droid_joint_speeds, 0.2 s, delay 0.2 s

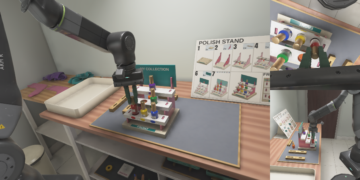R joints 31 29 95 0 56 -32, 400 -284 134, 0 0 -100, -2 100 0, 16. Torso joints 416. Base. Camera -164 -405 436, 90 17 -41, 11 -98 -16

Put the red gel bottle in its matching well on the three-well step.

[0.01, 0.05, 0.04, 0.00, -0.09, -0.01, 1.00, 0.000, 0.000, 0.000, 0.00]
